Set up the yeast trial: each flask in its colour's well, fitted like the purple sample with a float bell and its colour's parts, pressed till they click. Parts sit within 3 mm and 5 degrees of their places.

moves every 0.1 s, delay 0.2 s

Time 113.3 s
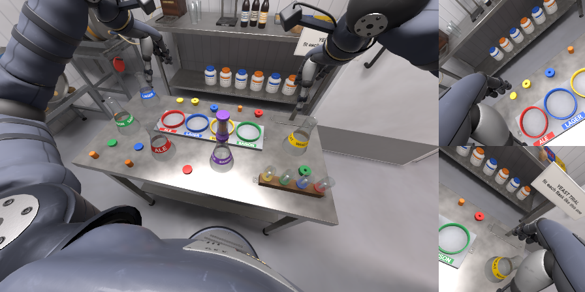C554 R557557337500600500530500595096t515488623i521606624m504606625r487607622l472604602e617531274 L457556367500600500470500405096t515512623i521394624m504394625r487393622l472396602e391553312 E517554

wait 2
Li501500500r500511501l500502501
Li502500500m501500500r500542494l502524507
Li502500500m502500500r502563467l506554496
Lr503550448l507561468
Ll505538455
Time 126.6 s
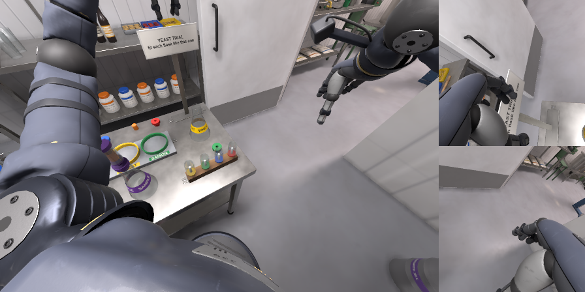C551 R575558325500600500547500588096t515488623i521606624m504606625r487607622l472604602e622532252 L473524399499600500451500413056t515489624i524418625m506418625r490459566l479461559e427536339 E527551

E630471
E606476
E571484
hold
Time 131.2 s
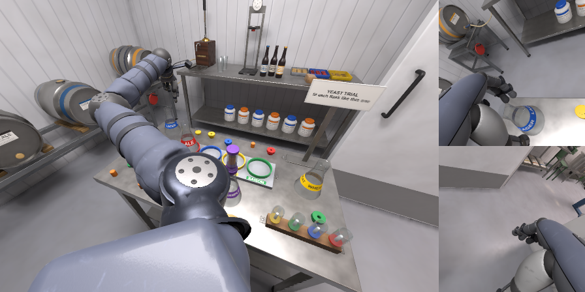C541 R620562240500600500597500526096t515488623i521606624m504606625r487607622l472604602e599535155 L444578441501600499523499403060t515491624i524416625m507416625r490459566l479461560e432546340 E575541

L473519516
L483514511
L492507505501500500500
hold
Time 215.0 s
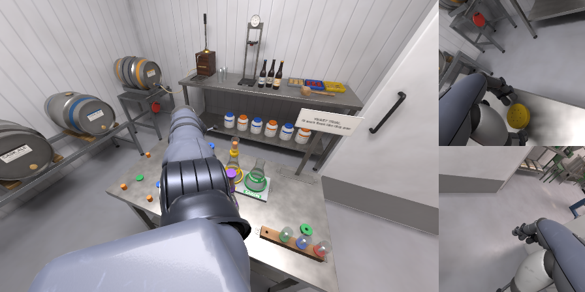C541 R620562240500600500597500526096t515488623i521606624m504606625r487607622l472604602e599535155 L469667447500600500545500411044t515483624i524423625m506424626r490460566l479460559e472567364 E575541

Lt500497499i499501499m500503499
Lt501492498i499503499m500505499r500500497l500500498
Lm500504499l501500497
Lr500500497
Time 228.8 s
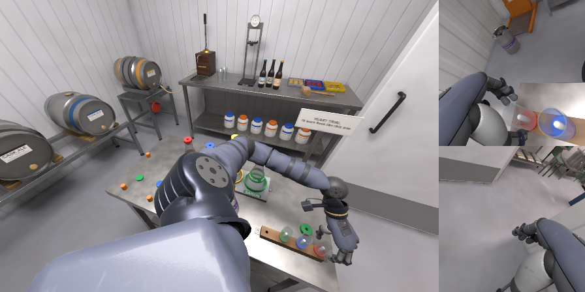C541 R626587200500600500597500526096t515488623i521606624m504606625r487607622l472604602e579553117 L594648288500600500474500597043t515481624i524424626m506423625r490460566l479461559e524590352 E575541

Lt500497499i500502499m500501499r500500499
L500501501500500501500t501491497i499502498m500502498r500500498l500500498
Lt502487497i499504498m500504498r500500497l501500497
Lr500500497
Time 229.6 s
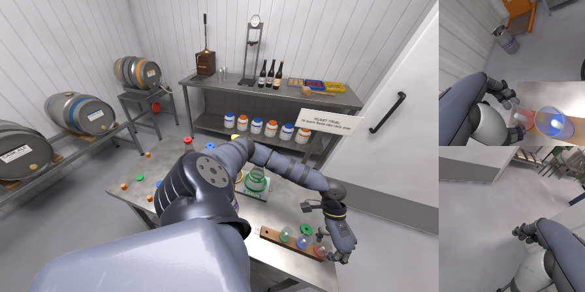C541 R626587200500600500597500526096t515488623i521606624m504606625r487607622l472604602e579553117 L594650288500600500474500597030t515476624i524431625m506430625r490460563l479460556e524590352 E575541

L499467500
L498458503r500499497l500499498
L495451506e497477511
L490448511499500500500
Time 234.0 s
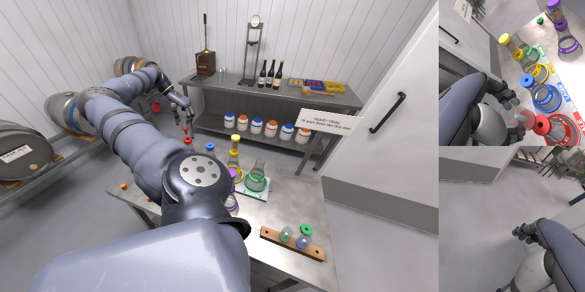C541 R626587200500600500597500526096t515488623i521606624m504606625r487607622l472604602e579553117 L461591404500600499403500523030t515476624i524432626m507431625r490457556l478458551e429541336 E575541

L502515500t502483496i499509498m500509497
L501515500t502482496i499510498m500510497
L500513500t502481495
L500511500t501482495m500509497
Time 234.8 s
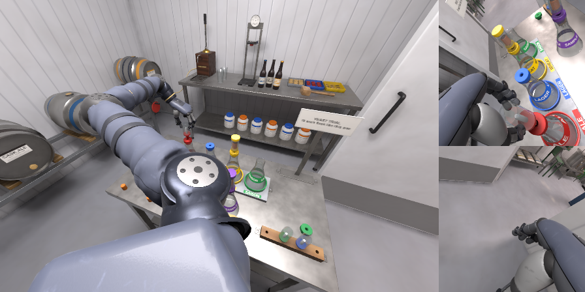C541 R626587200500600500597500526096t515488623i521606624m504606625r487607622l472604602e579553117 L461601404500600500403500523029t515476624i524432626m506431625r490457556l478458551e429545337 E575541

L500509500t505457480i497522492m499521490r500499500
L500507500t505456480i496523492m499522490
L500508500i497523491
L500511502t505457480r500500499
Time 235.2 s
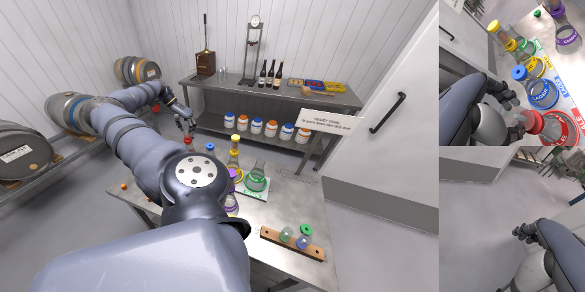C541 R626587200500600500597500526096t515488623i521606624m504606625r487607622l472604602e579553117 L461605404500600500403500523027t515475624i524433626m506432625r490457557l478458551e429547337 E575541

L500514503
L499517503
L500517503
L499517503
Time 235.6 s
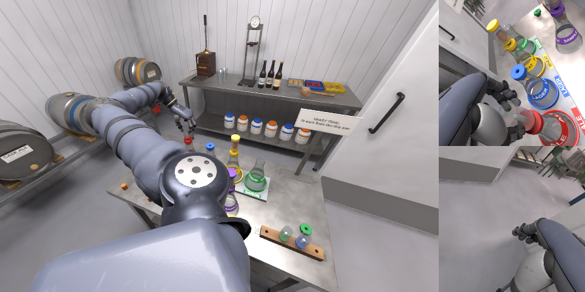C541 R626588201500600500597500526096t515488623i521606624m504606625r487607622l472604602e579553118 L461606405500600501403500522027t515476624i526434625m505433624r490457556l478458551e429548338 E575541

hold
L499515503
L499512503e501499501
L499508503t504464487i496515495m500515495
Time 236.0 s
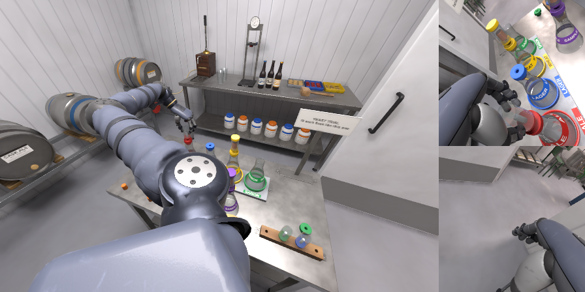C541 R626588201500600501597500526096t515488623i521606624m504606625r487607622l472604602e579553119 L461606405501600501403500522027t515477624i526436624m505434623r490457556l478458551e429549339 E575541

L499505502t501487498i499505499m500505499
L500503502t500501500i500499500m500499500
L500503502t500502500i501498500m500498500
Lt500502499i500497500m500497500
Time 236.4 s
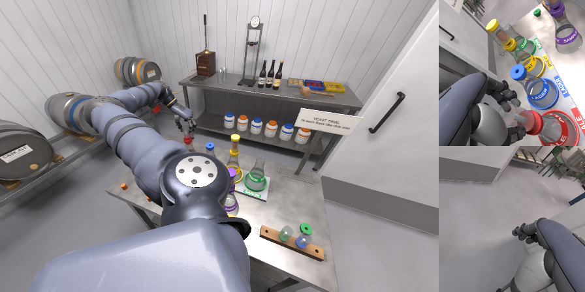C541 R626587201500600500597500526096t515488623i521606624m504606625r487607622l472604602e579553118 L461606405500600501403500523028t515477625i525435624m505434624r490457556l478458551e429547338 E575541

Lt500503499i500497500m500496500
Lt500507500i499491501m501492501r500502503l501502502
Lt500504500m501494501r500503504l500501503
Lt500501500i498494500r500502506l501502506
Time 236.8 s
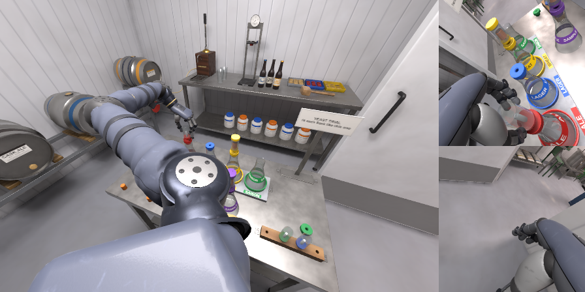C541 R626587200500600500597500526096t515488623i521606624m504606625r487607622l472604602e579552117 L461606404500600500403500523035t515481624i526432625m505430624r490457556l478458551e429547337 E575541

L499498500t500501500i499495500m501496501
L499490500t500507500i499491500m500491501l500500503
L500481500r500500502l500500502
L501473499r500500502l500500502
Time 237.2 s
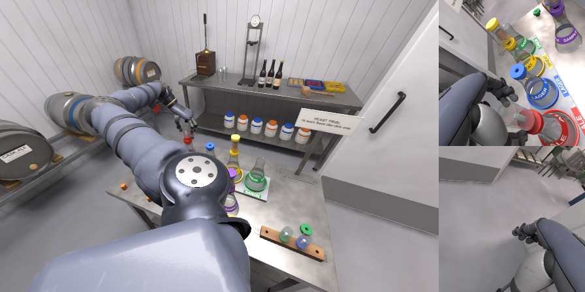C541 R626587200500600500597500526096t515488623i521606624m504606625r487607622l472604602e579553117 L461606404500600500403500523046t515484624i524423625m506424625r490460562l479461557e429547337 E575541

L503467498m500498500r500500502
L512461496r500500502
L523458494e502479497
L534462490e502479497
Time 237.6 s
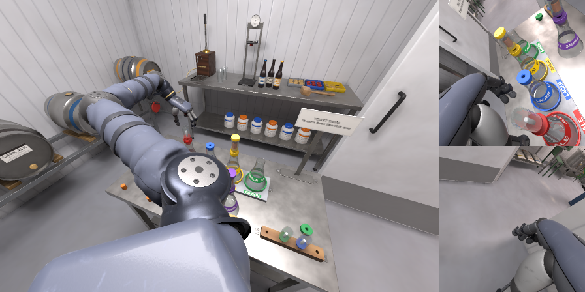C541 R626587200500600500597500526096t515488623i521606624m504606625r487607622l472604602e579553117 L462595404500600500403500523061t515491624i524415625m506416626r490460565l478461559e429543336 E575541

L543469486e502483497
L549478482e502488498
L550486479500501499500e502491499
L550493476500503499500
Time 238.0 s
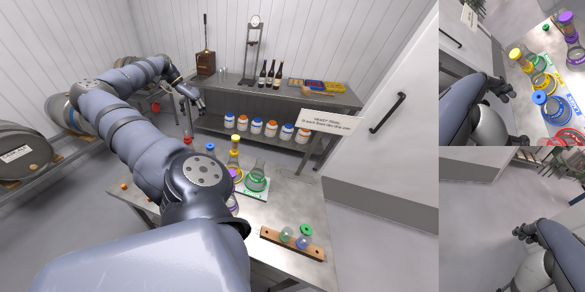C541 R626587200500600500597500526096t515488623i521606624m504606625r487607622l472604602e579553117 L475580400499600500403499523061t515492624i524415625m506415626r490460566l479461559e429535335 E575541

L549500473500503499500
L546508469499504499500
L543515467500504500500
L539521465500504500500e502499502
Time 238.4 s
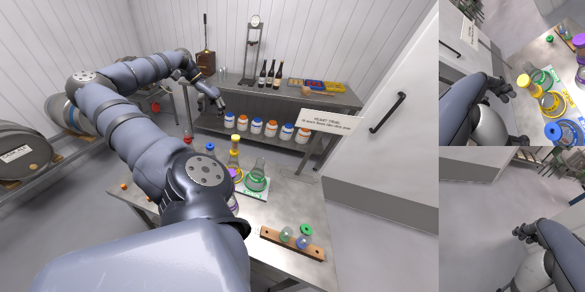C541 R626587200500600500597500526096t515488623i521606624m504606625r487607622l472604602e579553117 L497576390500600500403500526061t515492624i524415625m506415626r490460566l479461559e430532335 E575541

L535526463500505499500e502499502
L531529463500505499500
L528532463500504499500
L527534463500504499500
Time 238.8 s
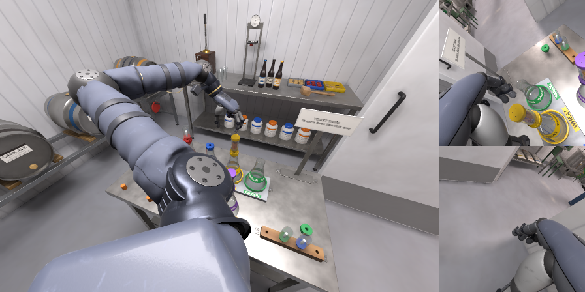C541 R626587200500600500597500526096t515488623i521606624m504606625r487607622l472604602e579553117 L513584375499600500405499532061t515492624i524415625m506415626r490460566l479461559e431532336 E575541

L527535463499505500500
L527535464499505500500
L528535466500504499500
L529535466500504499500
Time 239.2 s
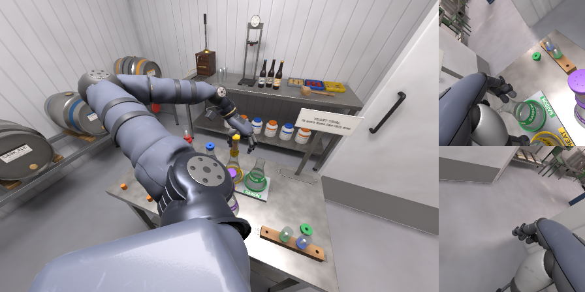C541 R626587200500600500597500526096t515488623i521606624m504606625r487607622l472604602e579553117 L525598359499600500408500539061t515492624i524415625m506415626r490460566l479461559e435533340 E575541

L530534466500504500500
L533533468500504500500
L535533469500504499500
L537532470500504499500
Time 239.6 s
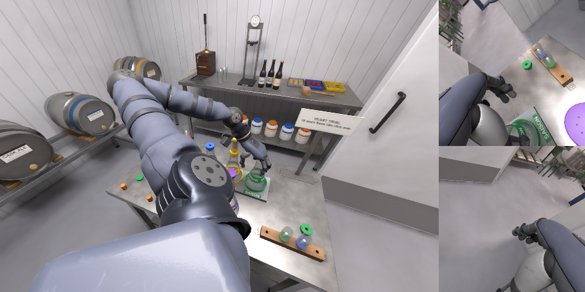C541 R626587200500600500597500526096t515488623i521606624m504606625r487607622l472604602e579553117 L538614344499600500410500544061t515492624i524415625m506415626r490460566l479461559e445535350 E575541

L538530471501503499500
L540529472501503500500
L541529473500503500500
L542528475500503499500
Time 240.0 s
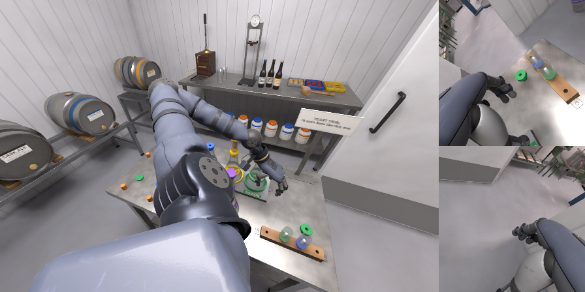C541 R626587200500600500597500526096t515488623i521606624m504606625r487607622l472604602e579553117 L553627331500600500413500549061t515492624i524415625m506415626r490460566l479461559e464545362 E575541

L543527475500503499500
L544527476501503500500
L544526477501503500500
L542525478500503499500
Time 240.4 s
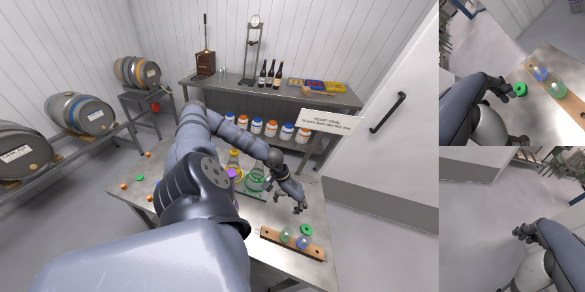C541 R626587200500600500597500526096t515488623i521606624m504606625r487607622l472604602e579553117 L571640319500600499415500553061t515492624i524415625m506415626r490460566l479461559e484565366 E575541

L539523480500503499500
L529519486
L519515491
L509508496
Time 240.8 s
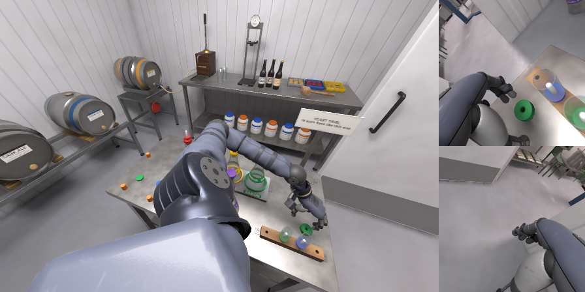C541 R626587200500600500597500526096t515488623i521606624m504606625r487607622l472604602e579553117 L589651310499600500418500557061t515492624i524415625m506415626r490460566l479461559e503581362 E575541

hold
hold
hold
L499508501
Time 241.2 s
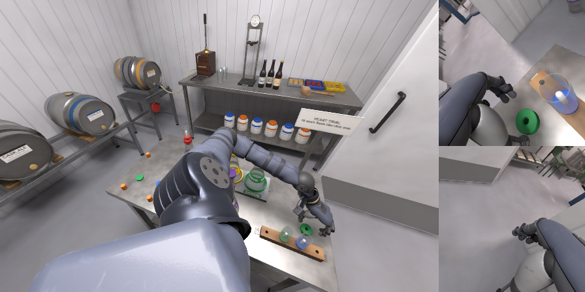C541 R626587200500600500597500526096t515488623i521606624m504606625r487607622l472604602e579553117 L594655307500600500418500557061t515492624i524415625m506415626r490460566l479461559e508585360 E575541

L499516501t500499500
L499521501t500494500i500502500m500503499r500500499e503505497
L500521501t500496500i500503500m500503500r500500501
L500517501t500489500i500511500m500511500
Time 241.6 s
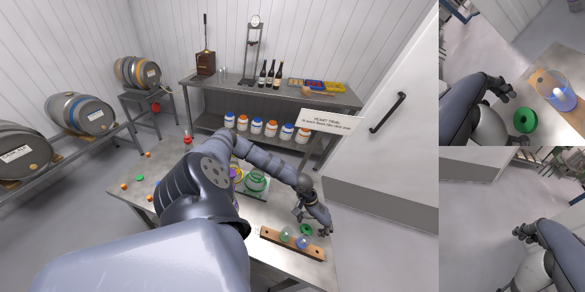C541 R626587200500600500597500526096t515488623i521606624m504606625r487607622l472604602e579553117 L594658308500600500418500557061t515491624i524415625m506415626r490460566l479461559e508587359 E575541

L500512500t500489500i500512500m500512500
L500505500t500489500i500512500m500512500
Lt500492500i500505500m500505500r500500499
Lt500499500i500501500m500500499
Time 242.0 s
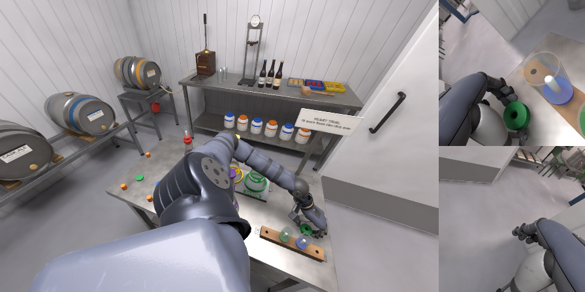C541 R626587200500600500597500526096t515488623i521606624m504606625r487607622l472604602e579553117 L594665308500600500418500557041t515481624i524425625m506425625r490460567l479461559e509589358 E575541

Lt501494499i499502499m500502499r500500497l500500499
Lt501489497i499505498m500504498r500500497l501500497
Li499505499r500500497
L500499500t501488498i500507499m500507499r500500497l501499497
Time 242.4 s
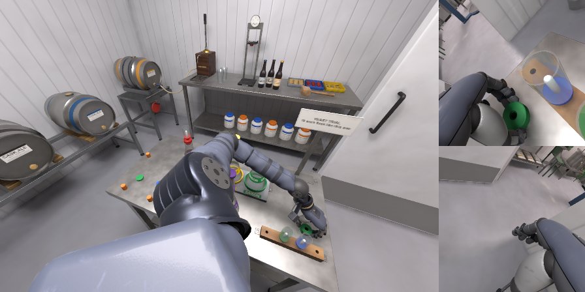C541 R626587200500600500597500526096t515488623i521606624m504606625r487607622l472604602e579553117 L594665308500600500418500557039t515481625i524427626m506427625r490460565l478461559e510589358 E575541

L500491500r500500497
L499480502r500500497l500500498
L494469510500499499500m500506498r500500497l500500498
L488463519500496500500
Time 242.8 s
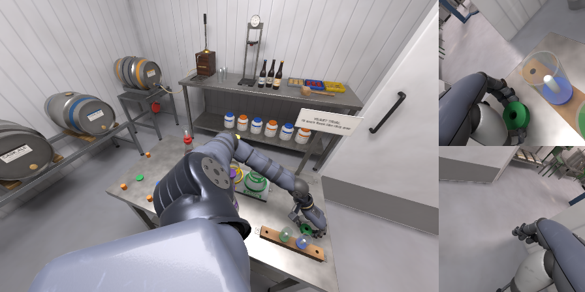C541 R626587200500600500597500526096t515488623i521606624m504606625r487607622l472604602e579553117 L594664308500600500418500557037t515480624i524427625m506428626r490460561l479460555e509588358 E575541

L481462527500490500500i499506499r500499497l500499498
L478462532500486500500
L476463534500483500500
L476463533500482500500r499499499l500499499
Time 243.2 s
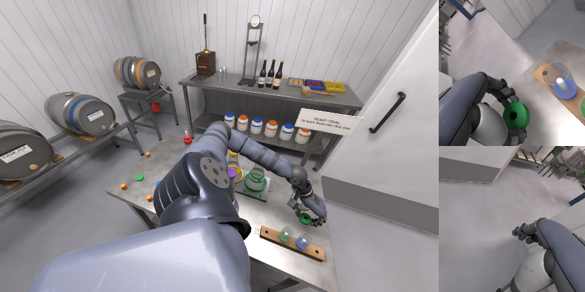C541 R626587200500600500597500526096t515488623i521606624m504606625r487607622l472604602e579553117 L589650315501600500414500551037t515480624i524428625m506428625r490460558l479459553e501579363 E575541

L476463532500482501500
L477462531500482501500
L476462531500481500500r500498499l500500499
L475463532499481500500
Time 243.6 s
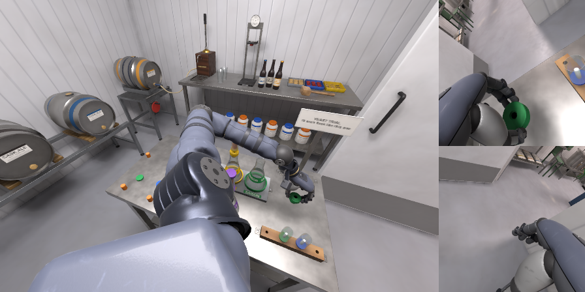C541 R626587200500600500597500526096t515488623i521606624m504606625r487607622l472604602e579553117 L579634329501600500404500528037t515480624i524428625m506428625r490458557l478458552e485565366 E575541

L474466534499481500500
L473469535500482500500
L472475538500482501500e466472485
L471481540500483501500e469477484
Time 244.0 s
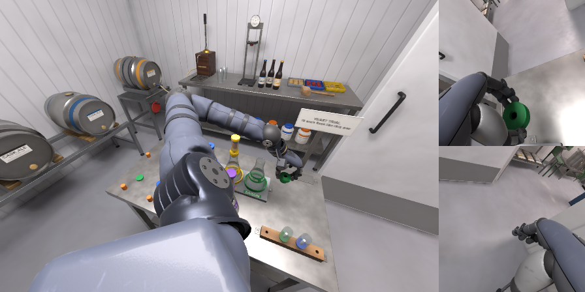C541 R626587200500600500597500526096t515488623i521606624m504606625r487607622l472604602e579553117 L569618343501600500400501500037t515480624i524428625m506428625r490457556l478458551e469550364 E575541

L472489540500484500500
L475497536500485500500
L482506525500490501500
L490511514500495500500
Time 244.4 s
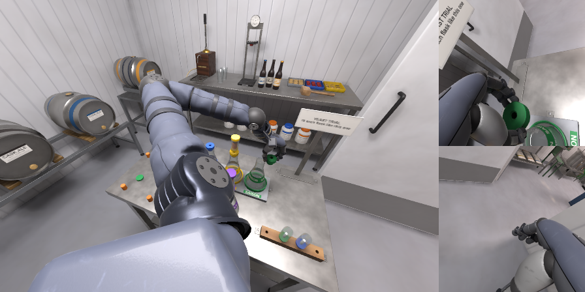C541 R626587200500600500597500526096t515488623i521606624m504606625r487607622l472604602e579553117 L557610360501600500403501475037t515480624i524428625m506428625r490457556l478458551e456539357 E575541

L497508506501498500500
hold
L500500499
hold
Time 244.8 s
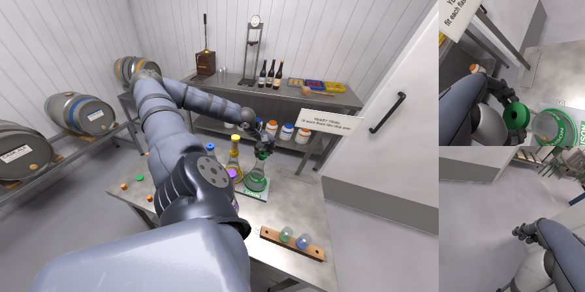C541 R626587200500600500597500526096t515488623i521606624m504606625r487607622l472604602e579553117 L551613368501600500406501465037t515480624i524428625m506428625r490457556l478458551e453536355 E575541

L500501500t502486497i499507499m500506498
L500505500t502485497m500507498
L500510499499500501500
L500512499t501486497
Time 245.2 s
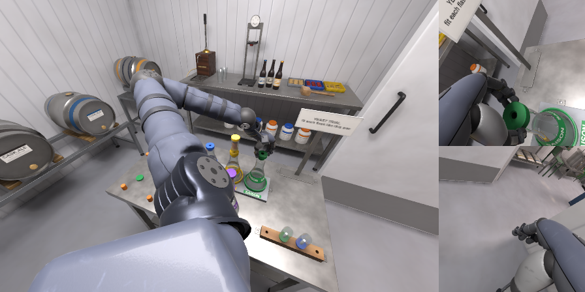C541 R626587200500600500597500526096t515488623i521606624m504606625r487607622l472604602e579553117 L552613368500600500406501465037t515480624i524428625m506428625r490457556l478458551e454536356 E575541

L500512500500500500500t501481496i499510498m500509497r500500501l501500501
L500510500t502468490i498517496m499515495r500501501
L500509499t504457482i497523493m499521491
L500508499t504457482
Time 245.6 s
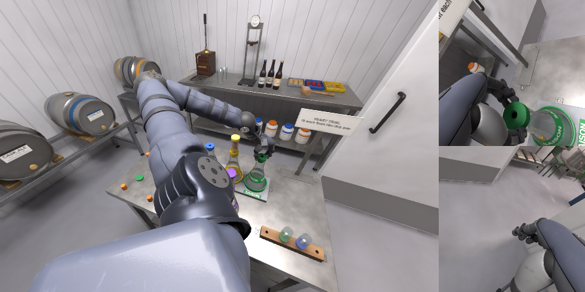C541 R626587200500600500597500526096t515488623i521606624m504606625r487607622l472604602e579553117 L551618367500600500406500465036t516480624i524428625m506429625r490457556l478458551e455538357 E575541

L500508500t504456482i497524493m500522491r500499499
L499509501
L498512501l500500499
L498516501
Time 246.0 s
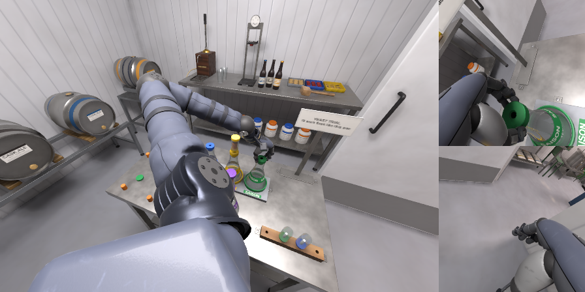C541 R626587200500600500597500526096t515488623i521606624m504606625r487607622l472604602e579553117 L552621367500600500406500465034t516478624i524429625m505429625r490457557l478458552e456539357 E575541

L498519501
L498520502
L498520502
hold
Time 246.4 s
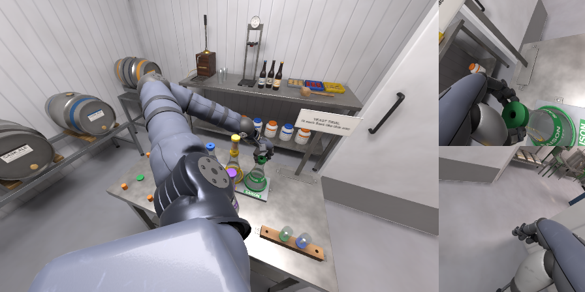C541 R626588201500600500597500526096t515488623i521606624m504606625r487607622l472604602e580553118 L552621368501600501406502465034t515478624i524429625m506429625r490457556l478458551e457539359 E575541

hold
L498515501
L498510501t503466488i498517495m500517494
L499507501t501488498i499506499m500506499
